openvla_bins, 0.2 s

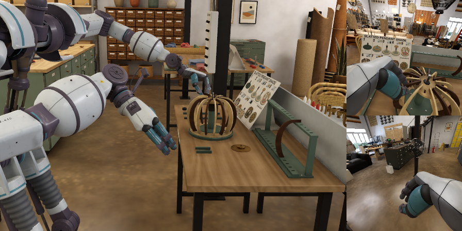R -19 85 1018, 55 75 36, 23 28 -93, 15, tips 21 40 154, 33 75 155, 9 75 155. L 164 -117 1880, 24 92 -30, -93 12 -35, 0, tips 21 -46 153, 29 -67 154, 5 -66 152. Base. Camera 1437, 2 -96 -29

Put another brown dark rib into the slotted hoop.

128 128 128 128 128 128 31 128 128 128 128 128 128 128 128 128 128 129 128 128 128 128 1 128 128 128 128 128 128 128 128 128 128 128 128
